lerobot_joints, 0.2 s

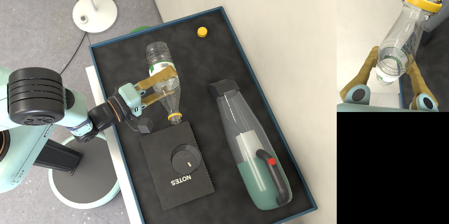R joints -36 58 128 -23 -87 80, 343 313 1132, 50 85 -15, 4 -20 -98, 59. Torso joints 919. Camera 449 81 1750, -11 25 -96, 90 43 1
{"j1.pos": -35.8, "j2.pos": 58.0, "j3.pos": 128.1, "j4.pos": -23.3, "j5.pos": -87.1, "j6.pos": 79.6, "grip.pos": 59, "t1.pos": 918.7}

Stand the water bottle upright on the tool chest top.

{"j1.pos": -36.1, "j2.pos": 57.7, "j3.pos": 128.6, "j4.pos": -27.1, "j5.pos": -85.5, "j6.pos": 71.8, "grip.pos": 49, "t1.pos": 918.7}
